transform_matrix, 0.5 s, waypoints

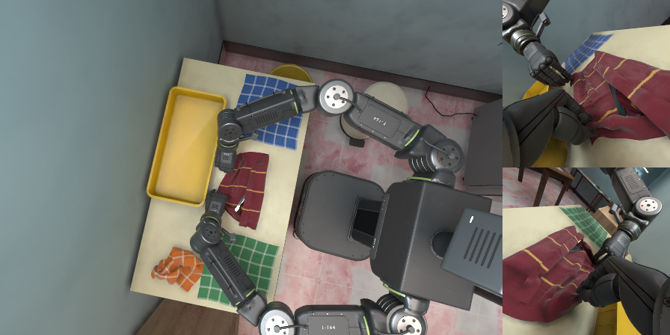R 606 -68 44, -1 1 -100, -7 100 1, 0, tips 11 36 104, 18 40 105, 3 37 105, -11 38 102, -23 40 92. L 604 63 13, 0 -3 -100, -7 100 -3, 0, tips 12 -29 104, 18 -39 104, 2 -37 105, -11 -38 102, -23 -73 92. Base. Camera 517 -6 995, 2 -7 -100, -97 -26 0
right matrix: -0.998 -0.069 -0.007 0.606 -0.069 0.998 0.006 -0.068 0.006 0.006 -1.000 0.044; gripper: 0.000; thumb: 0.011 0.036 0.104; index: 0.018 0.040 0.105; middle: 0.003 0.037 0.105; ring: -0.011 0.038 0.102; little: -0.023 0.040 0.092
left matrix: -0.997 -0.071 0.005 0.604 -0.071 0.997 -0.032 0.063 -0.002 -0.033 -0.999 0.013; gripper: 0.000; thumb: 0.012 -0.029 0.104; index: 0.018 -0.039 0.104; middle: 0.002 -0.037 0.105; ring: -0.011 -0.038 0.102; little: -0.023 -0.073 0.092
base: 0.000 0.000 0.000

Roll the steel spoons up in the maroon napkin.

right matrix: -0.998 -0.069 -0.008 0.606 -0.069 0.998 0.006 -0.068 0.007 0.006 -1.000 0.044; thumb: 0.017 0.065 0.089; index: 0.015 0.023 0.096; middle: 0.004 0.031 0.100; ring: -0.011 0.039 0.102
left matrix: -0.998 -0.070 0.002 0.597 -0.070 0.998 0.000 0.069 -0.002 0.000 -1.000 0.048; gripper: 0.001; thumb: 0.016 -0.059 0.090; index: 0.015 -0.023 0.097; middle: 0.005 -0.029 0.101; little: -0.023 -0.072 0.092
